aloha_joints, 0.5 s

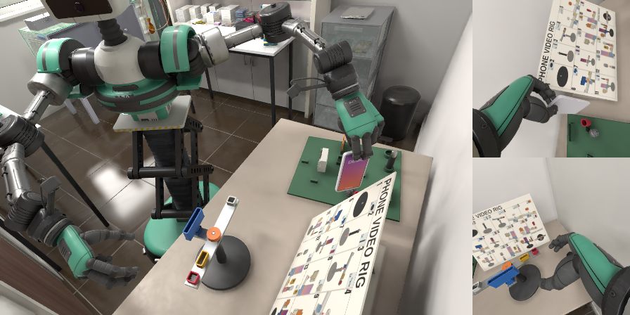R joints 82 8 -77 54 107 -40 23, 610 164 212, -31 70 -64, 92 40 -1, 72, tips 14 3 124, 24 90 126, 6 91 125, -10 40 66, -21 39 60. L joints 64 112 -58 95 87 -54 -1, 381 668 269, -5 26 -97, -97 -22 -1, 3, tips 15 -38 123, 23 -57 125, 6 -57 125, -10 -42 56, -22 -42 51. Torso joints 269. Base. Camera 869 475 721, -72 -14 -68, -7 99 -12
[1.118, 1.952, -1.013, 1.651, 1.519, -0.934, -0.023, 0.04, 0.015, -0.038, 0.123, 0.023, -0.057, 0.125, 0.006, -0.057, 0.125, -0.010, -0.042, 0.056, -0.022, -0.042, 0.051, 1.437, 0.139, -1.338, 0.944, 1.862, -0.703, 0.397, 0.75, 0.014, 0.003, 0.124, 0.024, 0.090, 0.126, 0.006, 0.091, 0.125, -0.010, 0.040, 0.066, -0.021, 0.039, 0.060, 0.269, 0.000, 0.000, 0.000]

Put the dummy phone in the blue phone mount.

[1.193, 1.932, -0.986, 1.734, 1.730, -0.977, -0.377, 0.00, 0.016, -0.049, 0.119, 0.022, -0.052, 0.123, 0.006, -0.051, 0.122, -0.011, -0.042, 0.057, -0.022, -0.042, 0.051, 1.437, 0.140, -1.338, 0.945, 1.861, -0.703, 0.398, 0.75, 0.014, 0.003, 0.124, 0.024, 0.090, 0.126, 0.006, 0.091, 0.125, -0.009, 0.040, 0.066, -0.021, 0.039, 0.059, 0.269, 0.000, 0.000, 0.000]
